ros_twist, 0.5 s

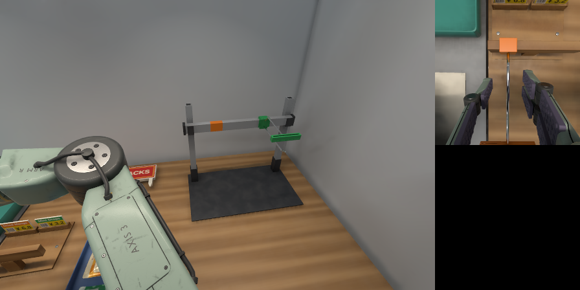R 343 578 906, 27 9 -96, 32 -95 0, 45. Base. Head 9 33. Camera 244 13 1349, 83 12 -55, 15 -99 0

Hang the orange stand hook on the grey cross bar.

twist: {linear: {x: 0.001, y: -0.001, z: -0.003}, angular: {x: 0.00, y: 0.00, z: 0.00}}
gripper: {position: 0.005}
cmd_vel: {linear: {x: 0.000, y: 0.000}, angular: {z: 0.000}}
head: {pan: 0.00, tilt: 0.00}
